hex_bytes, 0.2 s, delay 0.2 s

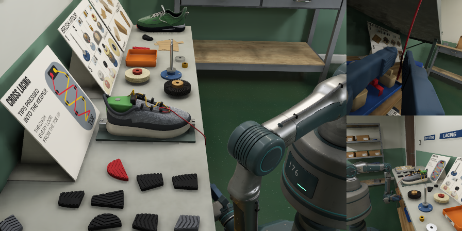R 115 832 888, -51 -24 82, 85 0 53, 15. Base. Camera 1502, 1 54 84, 100 -2 0

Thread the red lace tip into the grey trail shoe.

7D6801809800800800D54800800800
